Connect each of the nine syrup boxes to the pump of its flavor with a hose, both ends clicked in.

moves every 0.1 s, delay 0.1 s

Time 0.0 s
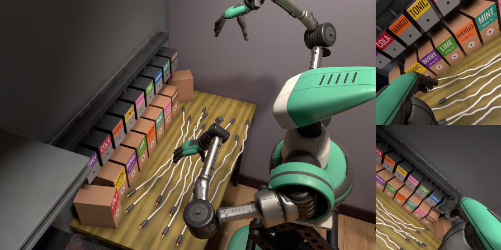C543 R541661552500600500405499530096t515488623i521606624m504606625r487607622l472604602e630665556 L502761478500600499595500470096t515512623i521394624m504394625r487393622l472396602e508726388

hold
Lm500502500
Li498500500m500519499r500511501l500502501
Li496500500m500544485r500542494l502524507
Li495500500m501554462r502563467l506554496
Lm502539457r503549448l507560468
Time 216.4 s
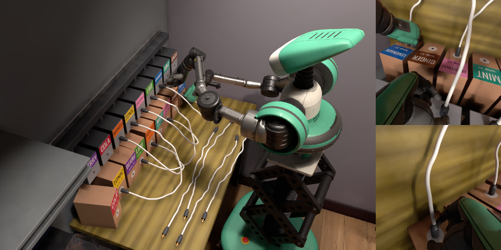C543 R496802635445553565472561426017t515524625i515569626m506544571r490541564l478540558e606759601 L473748590411538475479417448016t515475624i515431626m506456574r490460566l479461559e521717511

R507503493500505500500t500504500i500496500m500500503r500499502l501499501e506509494
R505502496500503500500t500506500i500494500
Rt500506500i500494500
Rt500505500i500494500
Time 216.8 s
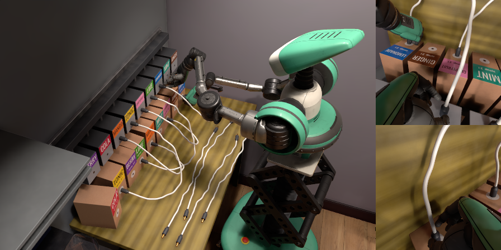C543 R498804633449553568468561428011t515528625i515565626m506544574r490540566l479539559e608762599 L473748590411538475479417448016t515475624i515431626m506456574r490460566l479461559e521717511

Rt500500499i500494500
Ri501493500
Rt500499500i501493500
Rt501502500i501497499
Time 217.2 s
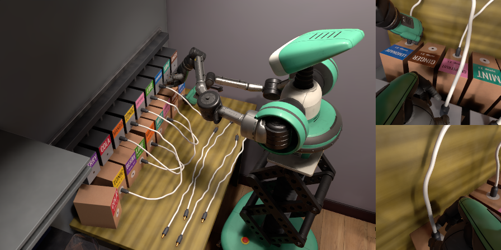C543 R498804633449553568468561428008t515528624i516559626m506544574r490540566l479539559e609762599 L473748590411538475479417448016t515475624i515431626m506456574r490460566l479461559e521717511

Rt502516496i503486494m500500498r500500498l500501499
Rt503525491i504478489m500500497r500500497l501500497
Rt503526490i504477489m500500497r500500497l501500497
Rt502526490i503477489m500500497r500500497l501501497
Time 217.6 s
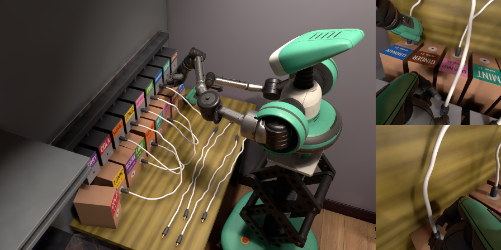C543 R498804633449553568468561428004t515531624i517556625m506544572r490540564l479539557e609762599 L473748590411538475479417448016t515475624i515431626m506456574r490460566l479461559e521717511

Rt502520494i503482493m500500497r500500497l501500497
R497498502501500500500t503524491i504479490m500500497r500500497l500500498
R494497503502500499500t504528489i504475488m500500497r500500497l500500498
R490496505506500498500t505532486i506471484m500500497r500501497l500500498
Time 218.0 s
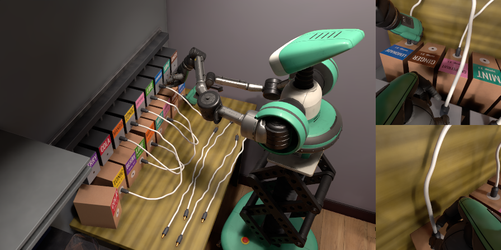C543 R499804634449553568468562428003t515531624i516555625m506544568r490540560l479539554e609762599 L473748590411538475480417448016t515475624i515431626m506456574r490460566l479461559e521717511

R488496505509500497500t505536483i506468482m500500497l500501498
R486496505511500497500t505539480i507466479m500500497r500501498
R485495504512500497500t504541479i507464476m500500497l500501499
R485495504513499496500i507464476m500501498r500501499l500501499
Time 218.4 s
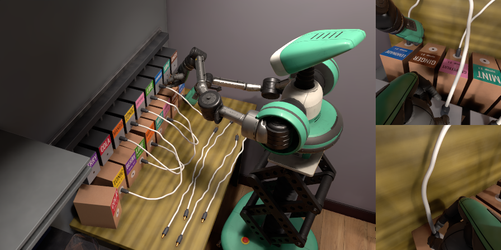C543 R498804635453548574472571436003t518531624i518554624m506544564r490541557l479540552e605761598 L474748590411538475480417448016t515475624i515431626m506456574r490460566l479461559e521717511

R484495505513499496500t502540479
R485495504511499498500
R488495503508499500500r499501499
R493496500t500540480i506466479
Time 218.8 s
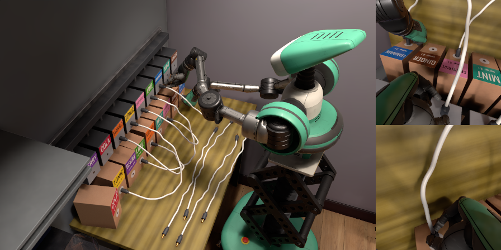C543 R498804635456540580478582447003t521531624i518552624m506545563r490542557l478541551e602760597 L474748589411538475480417448016t515475624i515431626m506456574r490460566l479461559e521717511

R498498498t499536484i505470483
R503498500501497502500t499534485i505472484m500500501
R508498503501496501500t500536484i506470483r500500501l500500501
R510499506501495500500
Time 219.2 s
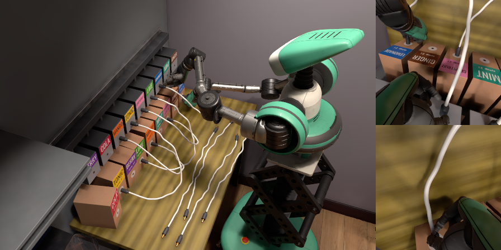C543 R499804634453538580478583448001t518532624i517552624m506545563r490543556l478541551e605761598 L472748590411538475480417448016t515475624i515431626m506456574r490460566l479461559e521717511

R510499508500496500500t503536483i507467481
R510498508500495501500t502524490i505477488m500500499r500501499l500500499
R511498509500496500500t502514495i503484493r500501498l500501499
R511499509500496500500t501497502i500502501m500498511r500498509l501498508
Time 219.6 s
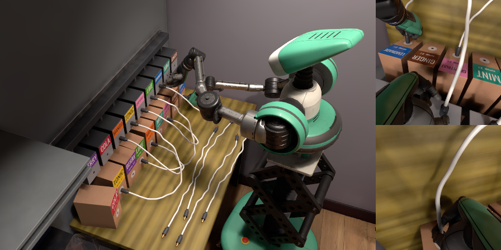C543 R502804637448537577481583447000t514542622i517549624m506545563r490543557l478541551e610762601 L472748590411538475479417448016t515475624i515431626m506456574r490460566l479461559e521717511

R511499509500496500500t502508498i502491496m500498509r500497508l501498507
R511499509500495500500t504521492i504478489m500500504r500499503l501499503
R510500508500496500500t504525489i505474486m500501497
Rt503513494i502485492m500500499r500500499
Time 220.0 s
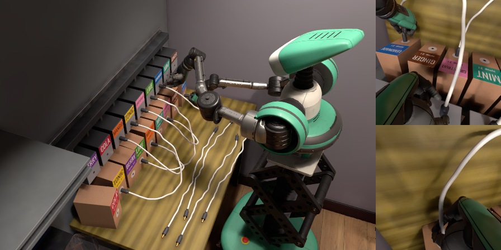C543 R506804641444537574485583446000t513543623i517551625m506544570r490541563l478540557e615761604 L473748590411538475479417448016t515475624i515431626m506456574r490460566l479461559e521717511

Rt503494500i500504499m500500503r500500502l500500502
R499499499t502483502i497517501m500500505r500499503l500499503
R498499498t501484502i497519501r500500502
R498497494i498513501r500500502
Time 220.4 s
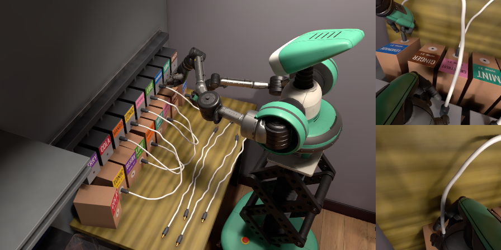C543 R507804642443537573485583446004t515533624i516561625m507544573r490540564l478539559e617761605 L473748590411538475479417448016t515475624i515431626m506456574r490460566l479461559e521717511

R499496492i499504500
R500496494
hold
hold
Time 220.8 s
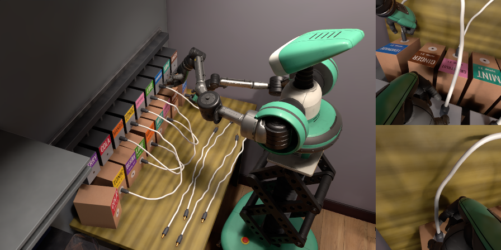C543 R506802639443537573485583446015t515526624i515568625m507544574r490540566l478539559e616761604 L473748590411538475479417448016t515475624i515431626m506456574r490460566l479461559e521717511

hold
hold
hold
hold
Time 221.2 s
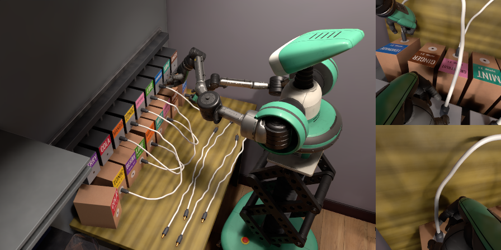C543 R506802639443537573485583446016t515525624i515568625m507544574r490540566l478539559e616761604 L473748590411538475479417448016t515475624i515431626m506456574r490460566l479461559e521717511

hold
R493502498500499500500t500499500i500501500
R487503496t500503500i500497500
R489502497500499500500t500505500i500495500
Ri500495500
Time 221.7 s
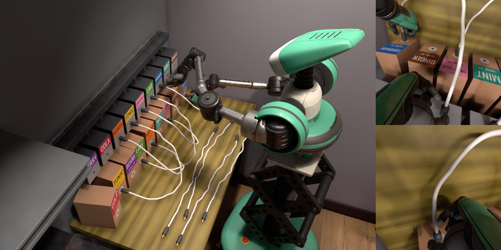C543 R504803639442537573485583446015t515526624i515568625m507544574r490540566l478539559e614761603 L473748590411538475480417448016t515475624i515431626m506456574r490460566l479461559e521717511

Rt500504500i500495500
R501500500t500499500i500495500
Ri501495500
Ri501494500
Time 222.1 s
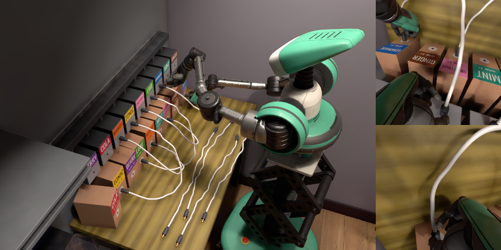C543 R503803639442537573486583446008t515530624i515562626m507544574r490540566l478539559e613761603 L473748590411538475479417448016t515475624i515431626m506456574r490460566l479461559e521717511

Ri501494500
Rt501515496i502485494m500500499r500500499l501500499
Rt503528490i505475487m500500497r500500497l501500497
Rt504531488i506473485
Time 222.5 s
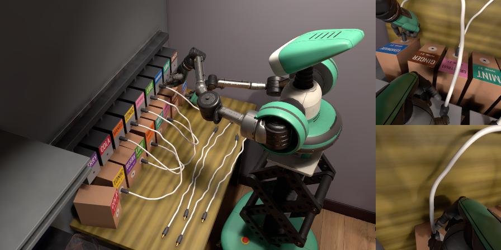C543 R503804638442538572486583446006t515529624i516557626m507544574r490540566l479539559e613761603 L473748590411538475479417448016t515475624i515431626m506456574r490460566l479461559e521717511

Rt504531487i506472485m500500497r500500497l501500497
Rt504532486i506472484m500500497r500500497
Rm500500497l501501498
Rt503531485i506471483m500500497r500500497l500500498
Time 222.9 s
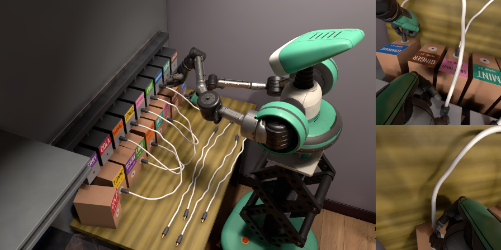C543 R503804639442537573486583446000t516534623i517554624m507544570r490540562l479539555e613761603 L473748590411538475479417448016t515475624i515431626m506456574r490460566l479461559e521717511

Rt504535482i507467480m500500497l500500498
Rt505538480i508464477m500500497r500501497l500500498
Rm500500497l500501498
Ri508463477m500500497
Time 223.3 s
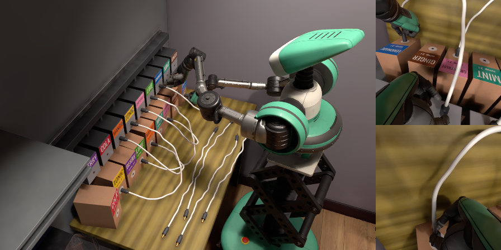C543 R503803639442537573486583446000t516535623i517554624m507544566r490540558l479539553e613761603 L473748590411538475479417448016t515475624i515431626m506456574r490460566l479461559e521717511

hold
R500500501t505538479i508462476m500501498r500501499l500501499
R503500504500499500500
R507499507500498500500
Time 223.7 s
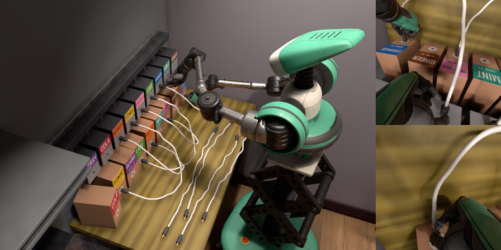C543 R503803639442537573486583446000t515535623i517554625m507545563r490541557l479540551e613761603 L473748590411538475479417448016t515475624i515431626m506456574r490460566l479461559e521717511

R510499508500497500500i508463476r499501499l500501500
R512499509500497500500t506527485i506469480
R513499509500497500500t508527485i507468479
R512499508t509528485i507468477r500501500
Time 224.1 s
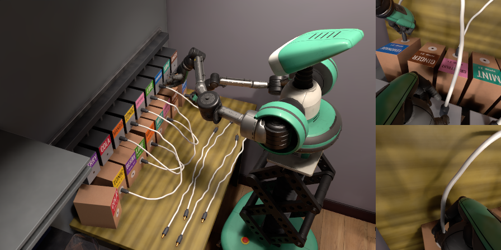C543 R506804642440537571487583445000t510545620i518548623m507545562r490542556l478542551e617760605 L472748590411538475479417448016t515475624i515431626m506456574r490460566l479461559e521717511

Rt508518492i504479487m500499503r500500502l500499501
Rt506492503i498512503m500498507r500498506l501499503
R500499499t505477507i496530508m499500508l501497506
R499498498t505474507i495532508m500499508r500499507l501498507
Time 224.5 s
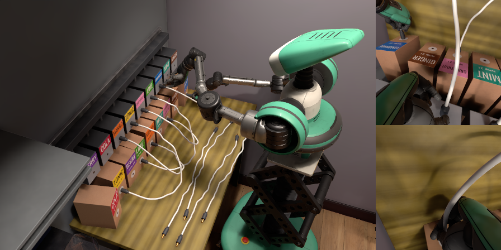C543 R509804644439537570488583445000t509550618i519539618m507544566r490542558l478541552e620760607 L473748590411538475479417448016t515475624i515431626m506456574r490460566l479461559e521717511

R498496495t506473507i495534507m500500507
R499496493t504489502i498515502m500500504r500499503l500500502
R500497494t501498500i500501500m500500501r500500501l500500501
Ri500495500
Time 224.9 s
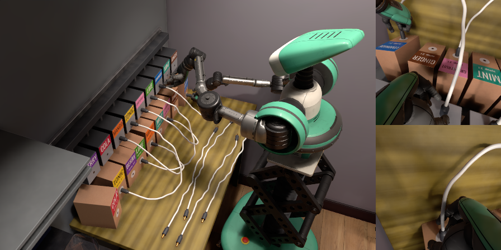C543 R508802642439537569488583445019t515524625i514573626m506544575r490540565l479539559e619760607 L473748590411538475479417448016t515475624i515431626m506456574r490460566l479461559e521717511

Rt500501500
hold
Ri500499500
hold
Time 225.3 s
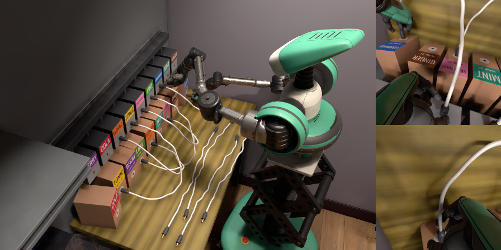C543 R508802642439538570488583445016t515525625i515569626m507543575r490541566l478539559e620760607 L473748590411538475479417448016t515475624i515431626m506456574r490460566l479461559e521717511

hold
hold
hold
hold
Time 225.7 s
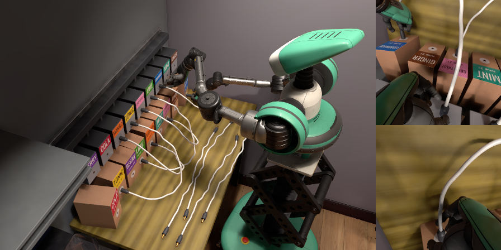C543 R508802642439538570488583445016t515525625i515569626m507543575r490541566l478539559e620760607 L473748590411538475479417448016t515475624i515431626m506456574r490460566l479461559e521717511

hold
hold
hold
Le502504501
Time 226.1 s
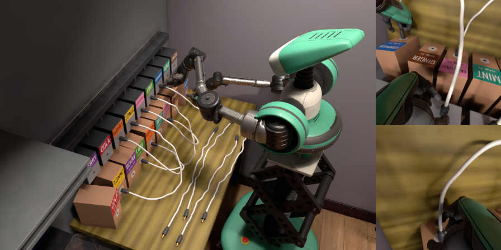C543 R508802642439538570488583445016t515525625i515569626m507543575r490541566l478539559e620760607 L473748590411538475479417448016t515475624i515431626m506456574r490460566l479461559e521717511

Le504510502
Le506515503
Le506515504
hold
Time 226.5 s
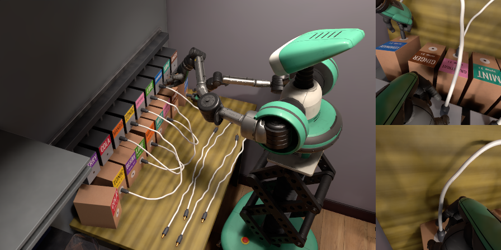C543 R508802642439538570488583445016t515525625i515569626m507543575r490541566l478539559e619760606 L473748590411538475479417448016t515475624i515431626m506456574r490460566l479461559e523720511

hold
hold
R502493490 L508493506
R505487480500501500500 L514487511e506486511
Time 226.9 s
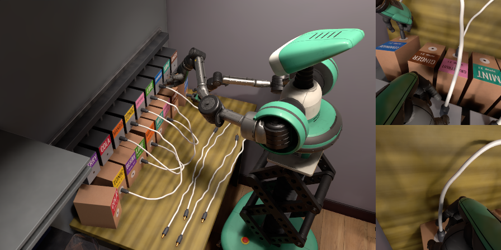C543 R508802642439538570488583445016t515525625i515569626m507543575r490541566l478539559e620760607 L473748590411538475479417448016t515475624i515431626m506456574r490460566l479461559e524723512

R507480473499504500500 L515480510501499500500e504481509
R509477471497509501500e502508492 L509477501503497500500e497480500
R508474470496514501500 L502476490505496499500e487483489
R509474470495518501500 L495476481505495498500e482485482
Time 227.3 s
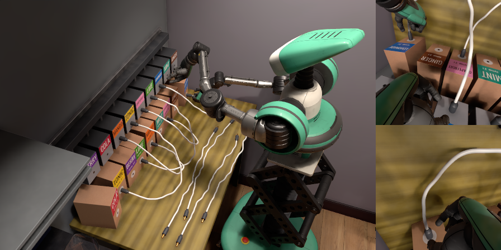C543 R511795632442538572485582444016t515525625i515569626m507543575r490541566l478539559e622762605 L478742593411538474480418446016t515475624i515431626m506456574r490460566l479461559e525716514

R509473473495520502500 L491478475505495497500
R509475475495520503500 L489479474506494498500
R509477478495520503500 L488481472506494498500
R509479480495520503500 L487482470506494498500
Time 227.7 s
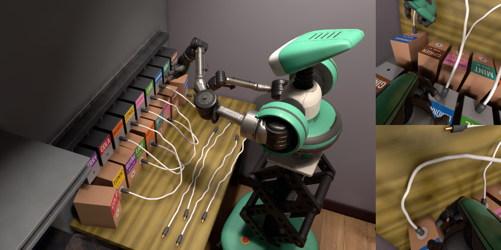C543 R515786623459542581470578444016t515525625i515569626m507543575r490541566l478539559e619765601 L475734585414542472482422440016t515475624i515431626m506456574r490460566l479461559e517713506

R509479481495520504500 L485484467506494498500
R510481482495520505500 L483485466507494499500
R511483484495519505500 L482487463507494499500
R512485485495519505500 L481489461507494499500
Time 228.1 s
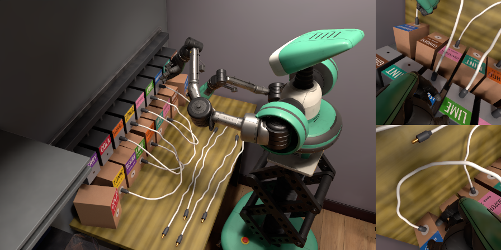C543 R520777614482547586449570451016t515525625i515569626m507543575r490541566l478539559e614767596 L469726571418547469486429431016t515475624i515431626m506456574r490460566l479461559e511713495

R513487487496519506500 L479492457507493498500
R514490489496519507500 L476495454508493498500
R516494493496518507500 L474498450508492499500
R517498496496517507500 L474502447508492500500e495508450
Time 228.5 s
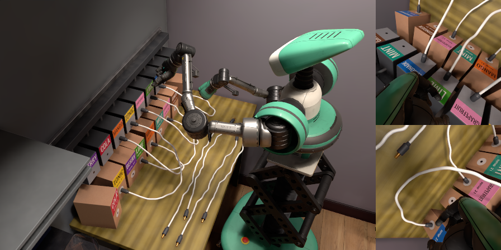C543 R526772609500552585431562462016t515525625i515569626m507543575r490541566l478539559e612769591 L461723554421552467491438422016t515475624i515431626m506456574r490460566l479461559e506716479

R518503499497515508500 L476505446508490500500
R519505500498513508500 L478506445509489500500
R521507501498513508500 L481506446509487500500
R521506502498512508500 L484504446509485500500
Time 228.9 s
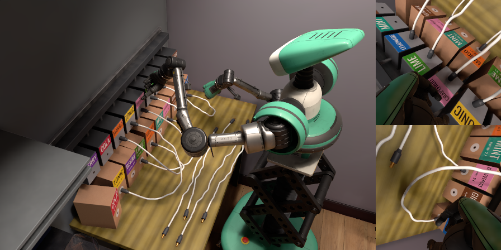C543 R534773607512557581418552475016t515525625i515569626m507543575r490541566l478539559e617772588 L452725532426557464501448415016t515475624i515431626m506456574r490460566l479461559e505720459

R521506501499512508500 L489501449508482501500
R519505500499512508500 L495499453507481502500
R518504498499511507500 L500499457507481502500
R517504498499511507500 L503501459507481502500
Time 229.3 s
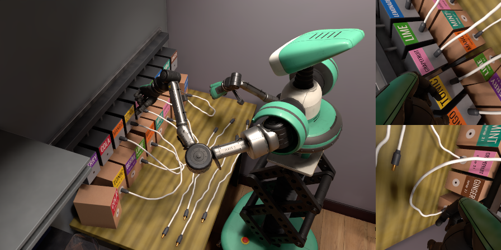C543 R542776608518561577410541489016t515525625i515569626m507543575r490541566l478539559e625775585 L447726511434560455522458412016t515475624i515431626m506456574r490460566l479461559e508722443

R516504496500511506500 L506503460506480502500
R515504496501511506500 L508506460505480503500
R514506495501511506500 L511510460505480503500
R514507495501511507500 L514515459505481504500
